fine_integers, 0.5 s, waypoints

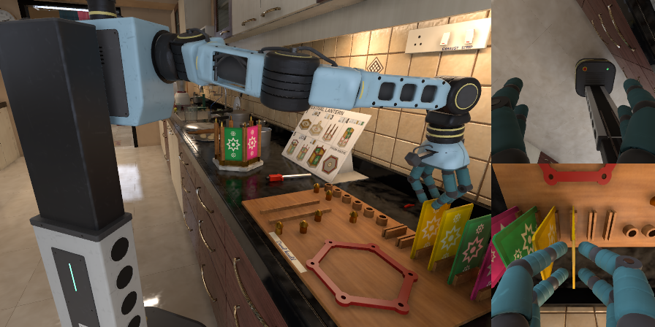R 104 -790 162, 11 -13 -99, 76 65 0, 12, tips 19 -14 131, 19 14 131, -19 14 131, -19 -14 131. L 378 249 360, 0 0 -100, 0 -100 0, 112, tips 19 66 131, 19 -66 131, -19 -66 131, -19 66 131. Base. Camera -524 -570 415, 89 31 -32, 33 -94 1
10380,-78950,16222,12565,27068,-1133,1155,1868,-1392,13147,1857,1383,13098,-1857,1410,13119,-1857,-1413,13104,37769,24920,35980,31408,13,-18,11170,1858,6611,13104,1857,-6608,13104,-1857,-6608,13104,-1857,6614,13101,0,0,0

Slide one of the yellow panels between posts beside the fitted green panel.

10322,-78926,15243,12539,27000,-1120,75,1868,-792,13147,1857,884,13098,-1857,910,13119,-1857,-913,13104,37779,24907,35974,31396,13,-25,11170,1858,6611,13104,1857,-6608,13104,-1857,-6608,13104,-1857,6614,13101,2,-1,-2
